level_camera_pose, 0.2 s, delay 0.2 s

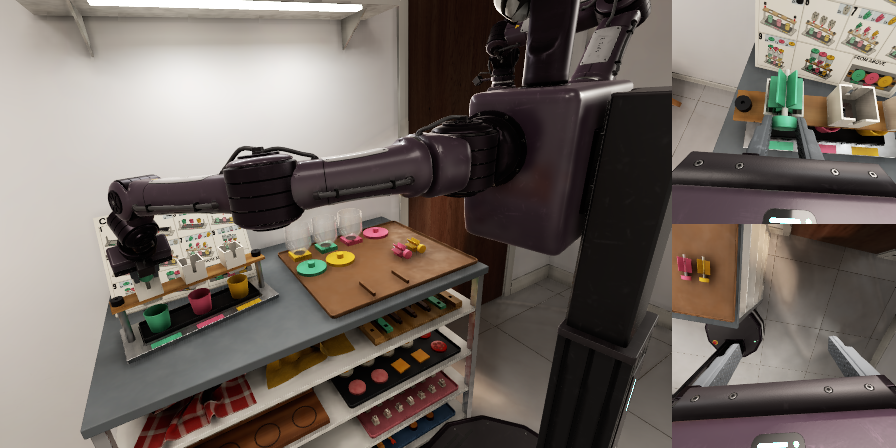R 539 144 1183, 0 100 0, 73 0 68, 110. L -475 359 691, -39 77 51, 80 0 60, 29. Base. Camera 1355, -3 36 93, 100 8 0
R635536546500600500573500568110 L381590423461577551580500560029 B500500500

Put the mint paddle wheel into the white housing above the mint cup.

L381592423461577551580500560021
